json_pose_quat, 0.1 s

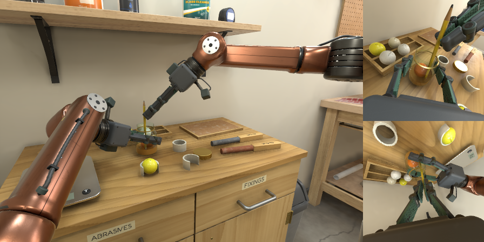R 742 86 142, 35 61 -71, -83 56 8, 6. L 766 91 49, 43 -81 -41, -88 -47 0, 67. Camera 149 270 303, 86 -42 -29, -44 -90 0
{"right": {"position": [0.742, 0.086, 0.142], "rotation": [0.319, -0.420, 0.823, 0.210], "gripper": 0.006}, "left": {"position": [0.766, 0.091, 0.049], "rotation": [0.280, 0.719, -0.431, 0.468], "gripper": 0.067}}

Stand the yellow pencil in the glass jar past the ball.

{"right": {"position": [0.742, 0.086, 0.141], "rotation": [0.318, -0.420, 0.824, 0.209], "gripper": 0.000}, "left": {"position": [0.766, 0.092, 0.050], "rotation": [0.280, 0.719, -0.431, 0.467], "gripper": 0.058}}
